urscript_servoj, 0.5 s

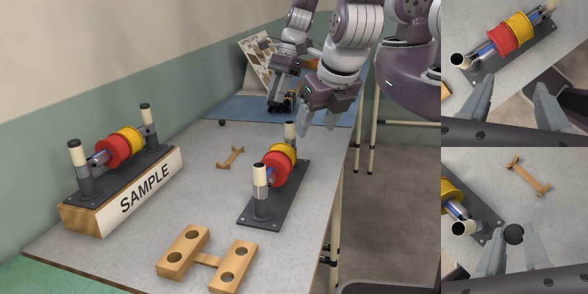R joints -1 2 52 106 -93 -14 -123, 412 -126 184, 32 25 -92, 64 -77 1, 27. L joints 25 8 27 137 80 28 19, 311 191 215, 24 -39 -89, -85 -52 0, 56. Torso joints 805. Base. Camera 341 853 476, 23 -88 -41, -97 -21 -10
servoj([-0.0257, 0.0361, 0.9111, 1.8432, -1.6227, -0.2412, -2.1473]) # right
rq_move(182) # right
servoj([0.4297, 0.1356, 0.4707, 2.3831, 1.3997, 0.4841, 0.3251]) # left
rq_move(103) # left
set_torso([0.805])
set_base([0.000, 0.000, 0.0000])

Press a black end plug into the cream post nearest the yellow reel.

servoj([-0.1155, 0.0101, 0.9383, 1.8607, -1.6266, -0.2613, -2.1709]) # right
rq_move(255) # right
servoj([0.4309, 0.1342, 0.4717, 2.3836, 1.4005, 0.4850, 0.3232]) # left
set_base([0.000, 0.000, 0.0004])
